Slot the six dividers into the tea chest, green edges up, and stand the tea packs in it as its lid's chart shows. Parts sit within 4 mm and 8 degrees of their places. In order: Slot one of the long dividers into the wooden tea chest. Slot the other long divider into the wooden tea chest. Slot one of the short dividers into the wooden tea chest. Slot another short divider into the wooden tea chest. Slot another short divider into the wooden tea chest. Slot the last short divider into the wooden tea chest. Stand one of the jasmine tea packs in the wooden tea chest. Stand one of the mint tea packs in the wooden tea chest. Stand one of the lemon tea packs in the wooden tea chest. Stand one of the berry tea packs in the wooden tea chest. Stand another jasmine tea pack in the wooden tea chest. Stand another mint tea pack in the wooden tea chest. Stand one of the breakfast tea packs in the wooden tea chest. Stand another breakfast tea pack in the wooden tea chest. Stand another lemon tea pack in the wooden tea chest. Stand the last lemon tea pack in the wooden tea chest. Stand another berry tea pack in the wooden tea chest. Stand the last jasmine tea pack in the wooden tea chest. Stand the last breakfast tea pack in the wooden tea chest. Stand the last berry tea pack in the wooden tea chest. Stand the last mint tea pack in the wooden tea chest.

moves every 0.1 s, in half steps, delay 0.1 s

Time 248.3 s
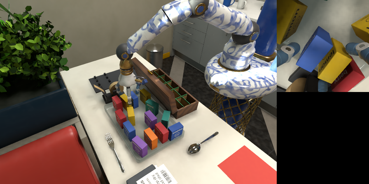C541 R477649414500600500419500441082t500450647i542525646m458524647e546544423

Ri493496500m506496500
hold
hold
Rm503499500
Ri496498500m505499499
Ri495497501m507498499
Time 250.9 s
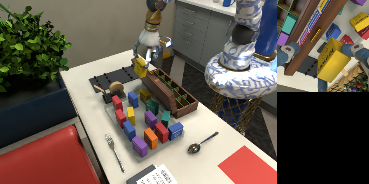C541 R502600422484599504415488448073t500450647i537520647m464520646e584507430

R598494533500510487500
R589530533504510488500
R564570525506506492500
R538596518508502493500
R521604511508502493500
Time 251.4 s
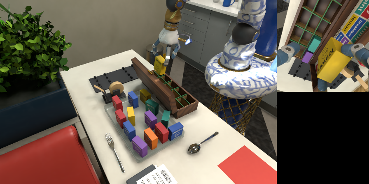C541 R524607430491599507411495454073t500450647i537520647m464520646e598501437

R516596508508502497500
R511576506505500498500
R505550503
R501526503
hold
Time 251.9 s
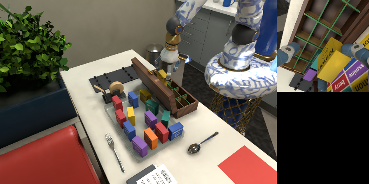C541 R527627432494599512411500454073t500450647i537520647m464520646e587506431

hold
hold
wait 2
R500502500
R499508502
R499520502
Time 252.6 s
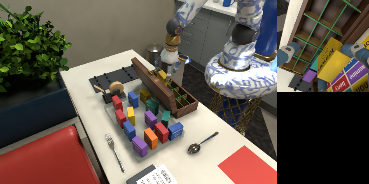C541 R527628432494599512411500454073t500450647i537520647m464520646e586506430

R499530502
R500530500
R500526500
R502518496
R505512494
